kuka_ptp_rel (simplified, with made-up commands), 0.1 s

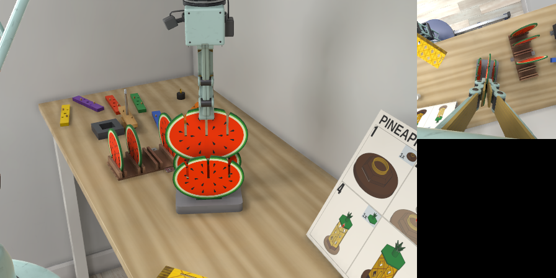R joints 48 41 104 0 36 -113, 539 -564 238, -1 1 -100, 91 -42 -1, 4. Torso joints 243. Base. Camera -503 -76 737, 81 -38 -45, -44 -90 -2

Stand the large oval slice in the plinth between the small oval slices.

PTP_REL {A1 0.05, A2 1.16, A3 0.26, A4 0.27, A5 -1.49, A6 -0.57}
GRIP(0.0)
